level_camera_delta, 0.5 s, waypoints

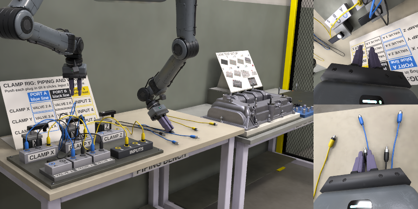R 73 515 1726, 58 71 -41, -59 1 -81, 12. L -340 312 1560, -2 97 23, -100 0 -8, 20. Base. Camera 537, 1 22 97, 100 -2 0

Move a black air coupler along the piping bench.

R497465497500502500488 L500499500 B500500500
